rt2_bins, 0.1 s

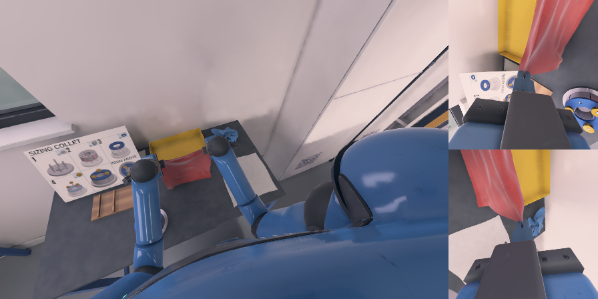R 546 -141 220, 60 -1 -80, 80 0 60, 2. L 548 108 223, 60 0 -80, -80 0 -60, 2. Base. Camera 98 -28 848, 54 -22 -81, -38 -92 0

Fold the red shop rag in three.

0 129 128 133 127 123 128 251 129 127 133 128 124 128 255 128 128 128
